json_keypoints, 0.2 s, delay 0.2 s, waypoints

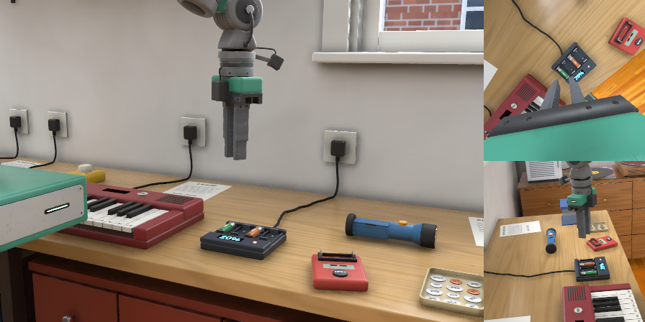R 350 419 177, -1 -1 -100, 84 -54 0, 22. Camera 791 -468 355, -43 88 -19, 90 43 1
{"arm": {"points": [350.7, 420.1, 297.3, 331.9, 430.9, 177.4, 367.6, 408.0, 177.3]}}

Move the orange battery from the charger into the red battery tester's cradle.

{"arm": {"points": [367.5, 415.2, 265.8, 347.4, 423.5, 145.9, 386.5, 407.1, 145.7]}}
